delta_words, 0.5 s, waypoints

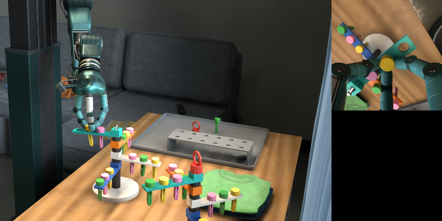R -194 501 1323, 8 99 -15, -4 16 99, 17, tips 0 -21 152, 20 11 152, -7 4 152. Base. Camera 702, 1 32 95, 100 -5 0

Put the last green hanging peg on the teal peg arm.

R right 1 up 27 away 3 open 21t500493500i506503500m483510500 B500500500
